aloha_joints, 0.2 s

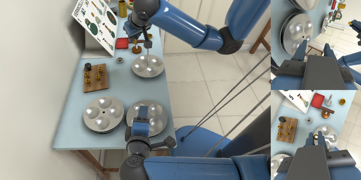R joints -1 0 124 -33 -106 44, 450 -327 1037, 22 -52 -82, -85 -51 9, 16. L joints -3 2 85 64 -91 -5, 419 -5 927, -10 -89 -44, -7 -43 90, 55. Torso joints 777. Base. Camera 414 275 1442, 5 -61 -79, -100 0 -6
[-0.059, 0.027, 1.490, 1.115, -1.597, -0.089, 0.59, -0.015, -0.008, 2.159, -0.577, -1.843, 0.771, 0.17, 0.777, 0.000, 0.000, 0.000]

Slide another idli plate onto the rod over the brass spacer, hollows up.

[0.026, 0.105, 1.402, 1.035, -1.732, -0.174, 0.59, -0.005, -0.078, 2.257, -0.624, -1.885, 0.862, 0.00, 0.777, 0.000, 0.000, 0.000]
